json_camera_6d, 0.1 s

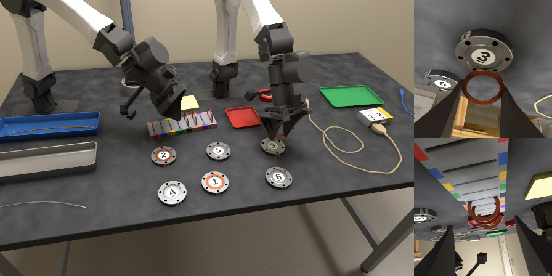R -98 -81 832, 66 38 65, -32 -65 69, 72. L 202 -11 792, 20 95 24, 89 -28 37, 47. Camera 1393, 4 -74 -67
{"right": {"position": [-0.098, -0.081, 0.832], "rotation": [-0.687, 0.661, 0.303, -0.315, -0.647, 0.695], "gripper": 0.072}, "left": {"position": [0.202, -0.011, 0.792], "rotation": [-0.417, -0.137, 0.899, 0.886, -0.282, 0.368], "gripper": 0.047}}

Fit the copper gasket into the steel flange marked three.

{"right": {"position": [-0.098, -0.081, 0.832], "rotation": [-0.687, 0.660, 0.303, -0.316, -0.647, 0.694], "gripper": 0.072}, "left": {"position": [0.196, -0.006, 0.801], "rotation": [-0.417, -0.156, 0.896, 0.888, -0.281, 0.364], "gripper": 0.045}}
